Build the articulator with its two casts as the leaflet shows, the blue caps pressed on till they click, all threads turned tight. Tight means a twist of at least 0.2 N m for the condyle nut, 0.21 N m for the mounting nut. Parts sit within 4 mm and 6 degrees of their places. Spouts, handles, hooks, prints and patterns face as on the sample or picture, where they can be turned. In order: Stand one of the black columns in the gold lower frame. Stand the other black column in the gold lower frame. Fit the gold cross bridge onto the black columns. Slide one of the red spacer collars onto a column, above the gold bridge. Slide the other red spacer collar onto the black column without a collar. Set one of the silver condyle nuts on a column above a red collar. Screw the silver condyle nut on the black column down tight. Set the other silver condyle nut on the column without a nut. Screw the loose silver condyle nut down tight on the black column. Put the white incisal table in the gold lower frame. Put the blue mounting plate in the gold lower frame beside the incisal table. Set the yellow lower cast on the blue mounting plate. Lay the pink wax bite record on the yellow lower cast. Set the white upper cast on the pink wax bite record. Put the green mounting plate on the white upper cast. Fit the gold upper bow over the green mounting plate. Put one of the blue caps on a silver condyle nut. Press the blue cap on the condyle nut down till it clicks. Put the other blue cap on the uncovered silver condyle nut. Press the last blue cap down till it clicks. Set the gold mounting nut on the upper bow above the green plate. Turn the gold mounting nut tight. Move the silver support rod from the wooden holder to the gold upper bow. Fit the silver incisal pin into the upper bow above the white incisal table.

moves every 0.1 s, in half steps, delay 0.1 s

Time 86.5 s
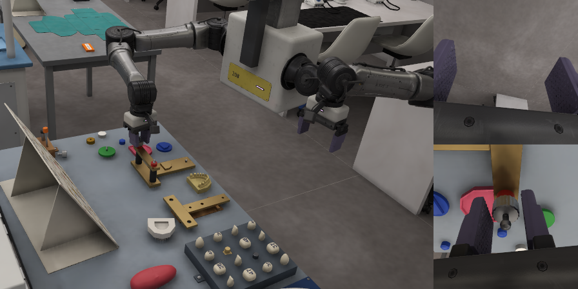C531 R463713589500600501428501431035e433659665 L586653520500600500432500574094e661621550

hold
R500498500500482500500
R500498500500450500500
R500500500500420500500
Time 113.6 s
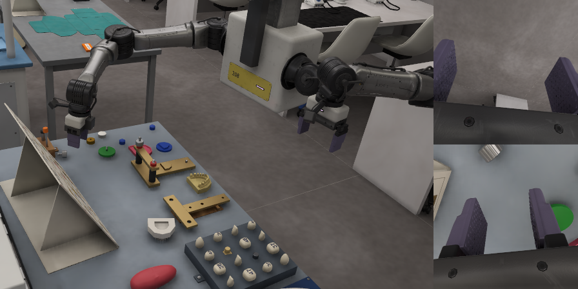C531 R412721591492600501517500599046e431659670 L586653520500600500432500574094e661621550

R470518501500460502500
R470516501500460502500
R470516501500462502500
R476514501500468502500
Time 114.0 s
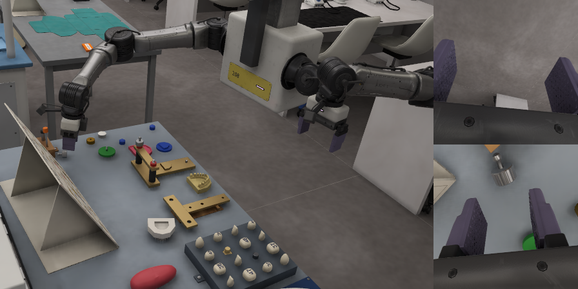C531 R405724591491600498488500599046e432661669 L586653520500600500432500574094e661621550

R484510500500476502500
R492504500
R496502500500496500500
hold
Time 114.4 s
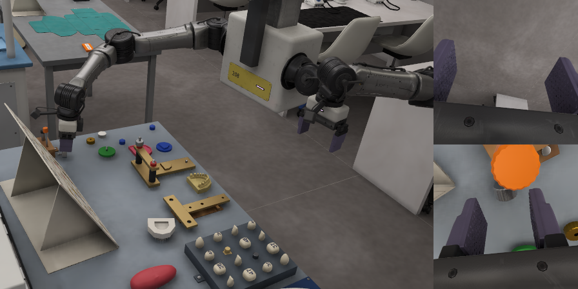C531 R402726592490599497474500597046e432663669 L586653520500600500432500574094e661621550

hold
R498522498
R494544496
R494552498
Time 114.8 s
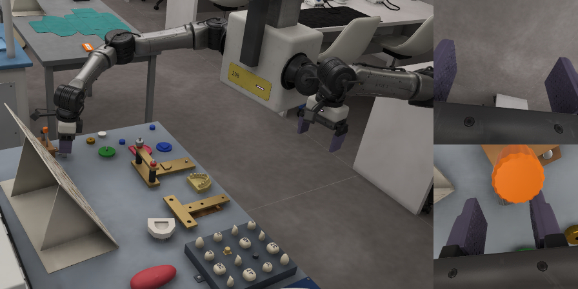C531 R402729591490600497474500597046e432663668 L586653520500600500432500574094e661621550

R498540498
R498522500
R498508500
hold
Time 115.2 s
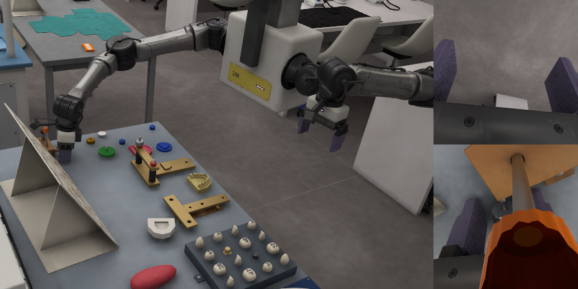C531 R401736591490599497474500597046e434668666 L586653520500600500432500574094e661621550

R500500500500500500460
R502500500500500500460
R500500500500500500460
hold
R500500500500500500461
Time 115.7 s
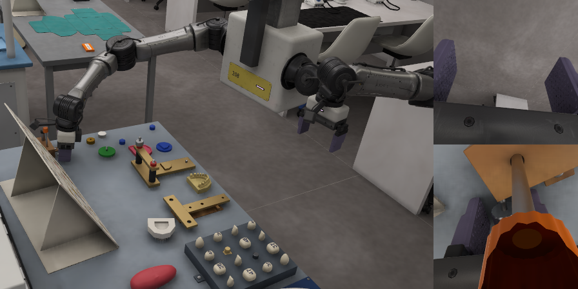C531 R401736591490599497474500597035e434668666 L586653520500600500432500574094e661621550

hold
hold
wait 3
R502484500500502500500
R508470498500506500500
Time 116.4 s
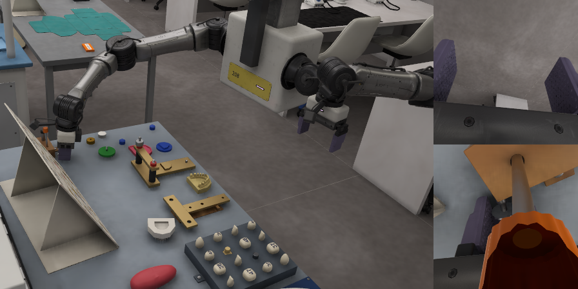C531 R401736591490599497474500597025e434668666 L586653520500600500432500574094e661621550

R524466489500518500500
R544476483500530500500e498478494
R559486477500536500500
R565494474500540500500
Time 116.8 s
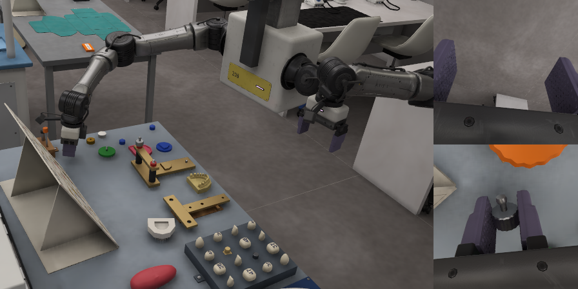C531 R408730589490599499489500599025e433665666 L586653520500600500432500574094e661621550

R565496472500540500500
R565500472500540500500
R565504474500540500500
R567508474500540498500
